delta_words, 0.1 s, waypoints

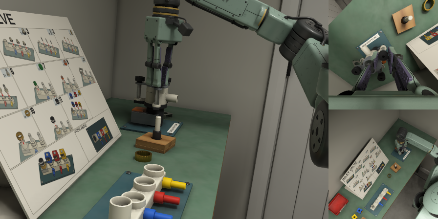R 0 120 902, 0 100 0, -72 0 -70, 24. Base. Camera 261, 2 21 98, 99 -10 0

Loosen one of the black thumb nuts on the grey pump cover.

R left 1 ccw 25 open 10 B500500500
